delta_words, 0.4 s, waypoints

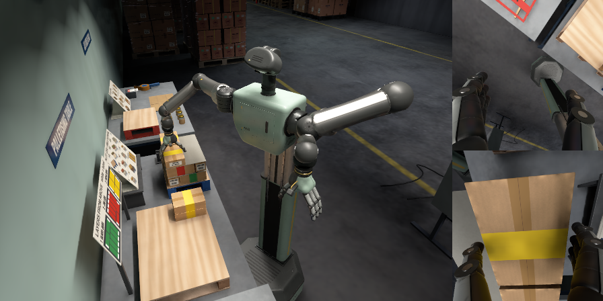R -395 1059 1597, 2 100 0, -96 2 -29, 126, tips 0 -84 140, 23 79 144, 0 79 144, -23 79 144. L 242 754 774, 0 100 0, -73 0 68, 126, tips 0 76 145, 23 -74 147, 0 -74 147, -23 -74 147. Base. Camera 1364, -2 55 84, 100 3 0

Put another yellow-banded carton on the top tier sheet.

R right 1 up 14 tipleft 1t500502501i500500500m500501500r500500500 L right 0 B500500500
